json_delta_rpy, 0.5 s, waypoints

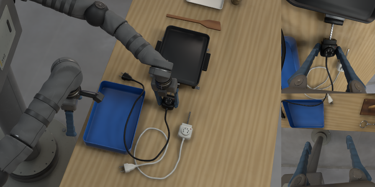R 399 -235 345, 0 0 -100, 7 -100 0, 124. L 724 36 44, 22 -1 -98, 97 -14 22, 55. Camera 638 -858 1597, -2 51 -86, 99 13 5

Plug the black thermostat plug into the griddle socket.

{"left": {"position": {"x": 4.4, "y": 29.2, "z": 0.7}, "rotation": {"roll": 0.0, "pitch": 0.4, "yaw": 0.4}, "grip": 0.32}}
